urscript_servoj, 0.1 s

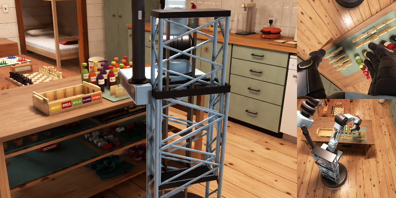R joints 19 18 4 113 1 49 -96, 615 -149 1104, 2 3 -100, 17 98 3, 127, tips 0 -77 176, 30 73 178, 0 73 178, -30 73 178. Torso joints 543. Base. Camera -1354 562 1464, 90 -28 -33, -30 -96 0
servoj([0.3300, 0.3081, 0.0626, 1.9654, 0.0138, 0.8569, -1.6766])
rq_move(43)
set_thumb([0.000, -0.077, 0.176])
set_index([0.030, 0.073, 0.178])
set_middle([0.000, 0.073, 0.178])
set_ring([-0.030, 0.073, 0.178])
set_torso([0.543])
set_base([0.000, 0.000, 0.0000])

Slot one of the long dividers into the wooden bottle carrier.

servoj([0.3089, 0.3167, 0.0600, 1.9848, 0.0319, 0.8217, -1.6011])
rq_move(65)
set_thumb([0.000, -0.072, 0.176])
set_index([0.030, 0.063, 0.178])
set_middle([0.000, 0.063, 0.178])
set_ring([-0.030, 0.063, 0.178])
set_base([0.000, 0.000, -0.0002])
